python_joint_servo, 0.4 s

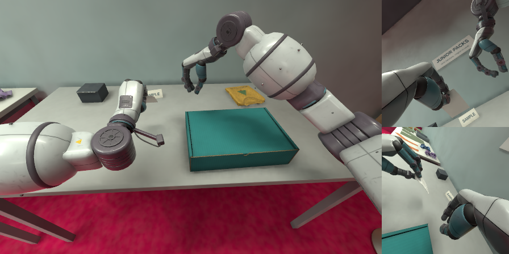R joints 101 34 -48 98 72 -81 2, 809 -68 196, 2 3 -100, 65 76 4, 10, tips 21 43 153, 29 74 154, 6 73 154. L joints 113 54 -96 135 -23 -83 97, 737 126 211, 87 0 -50, -50 0 -87, 0, tips 22 -49 153, 30 -65 154, 6 -65 155. Torso joints 335. Base. Head -5 42. Camera 247 -6 491, 74 -7 -67, -9 -100 0
right.servo_j([1.759, 0.600, -0.833, 1.703, 1.250, -1.409, 0.035])
right.gripper.move(0.010)
right.move_thumb(0.021, 0.043, 0.153)
right.move_index(0.029, 0.074, 0.154)
right.move_middle(0.006, 0.073, 0.154)
left.servo_j([1.967, 0.938, -1.679, 2.356, -0.403, -1.451, 1.694])
left.gripper.move(0.000)
left.move_thumb(0.022, -0.049, 0.153)
left.move_index(0.030, -0.065, 0.154)
left.move_middle(0.006, -0.065, 0.155)
torso.move(0.335)
base.move(0.000, 0.000, 0.000)
head.move(-0.089, 0.734)

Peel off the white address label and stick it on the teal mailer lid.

right.servo_j([1.758, 0.601, -0.832, 1.703, 1.250, -1.408, 0.033])
right.gripper.move(0.011)
right.move_index(0.030, 0.074, 0.154)
right.move_middle(0.006, 0.074, 0.154)
left.servo_j([1.967, 0.937, -1.679, 2.355, -0.404, -1.452, 1.693])
left.move_thumb(0.024, -0.060, 0.149)
left.move_index(0.030, -0.058, 0.150)
left.move_middle(0.006, -0.062, 0.153)
base.move(-0.006, -0.023, 0.000)
head.move(-0.090, 0.732)
